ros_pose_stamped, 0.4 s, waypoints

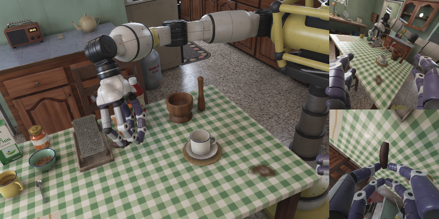R 982 -242 185, 10 44 -89, -86 -41 -30, 20, tips 30 -21 234, 29 24 234, -29 12 234, -29 -8 234. L 618 266 297, 33 -92 -19, -87 -38 33, 202, tips 29 117 235, 29 -117 234, -29 -117 234, -29 117 234. Camera 1315 458 823, -48 -67 -57, -77 63 -10
right_pose: {position: {x: 0.9816, y: -0.2422, z: 0.1852}, orientation: {x: -0.836, y: 0.497, z: 0.072, w: 0.221}}
right_gripper: {position: 0.0198}
right_thumb: {thumb_x: 0.0298, thumb_y: -0.0215, thumb_z: 0.2342}
right_index: {index_x: 0.0295, index_y: 0.0239, index_z: 0.2338}
right_middle: {middle_x: -0.0295, middle_y: 0.0121, middle_z: 0.2340}
right_ring: {ring_x: -0.0295, ring_y: -0.0084, ring_z: 0.2343}
left_pose: {position: {x: 0.6176, y: 0.2660, z: 0.2973}, orientation: {x: 0.697, y: -0.332, z: 0.450, w: 0.449}}
left_gripper: {position: 0.2017}
left_thumb: {thumb_x: 0.0295, thumb_y: 0.1169, thumb_z: 0.2345}
left_index: {index_x: 0.0295, index_y: -0.1169, index_z: 0.2345}
left_middle: {middle_x: -0.0295, middle_y: -0.1169, middle_z: 0.2345}
left_ring: {ring_x: -0.0295, ring_y: 0.1169, ring_z: 0.2345}

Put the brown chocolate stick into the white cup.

right_pose: {position: {x: 0.9192, y: -0.2153, z: 0.2148}, orientation: {x: -0.726, y: 0.601, z: 0.125, w: 0.310}}
right_gripper: {position: 0.0050}
right_thumb: {thumb_x: 0.0298, thumb_y: -0.0136, thumb_z: 0.2313}
right_index: {index_x: 0.0295, index_y: 0.0135, index_z: 0.2302}
right_middle: {middle_x: -0.0295, middle_y: 0.0002, middle_z: 0.2290}
right_ring: {ring_x: -0.0295, ring_y: 0.0037, ring_z: 0.2292}
left_pose: {position: {x: 0.6177, y: 0.2655, z: 0.2973}, orientation: {x: 0.698, y: -0.333, z: 0.449, w: 0.448}}
